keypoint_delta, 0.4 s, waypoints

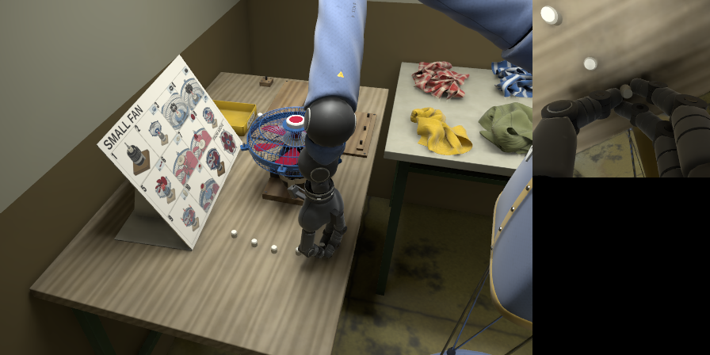R 97 771 700, 8 99 7, 73 -10 67, 0, tips 0 -10 174, 15 21 179, -15 1 174. Base. Camera 782, -3 62 78, 100 4 0

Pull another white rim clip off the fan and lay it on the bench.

R500500501479503481520497517t500484502i500507499m500521503 B500499500
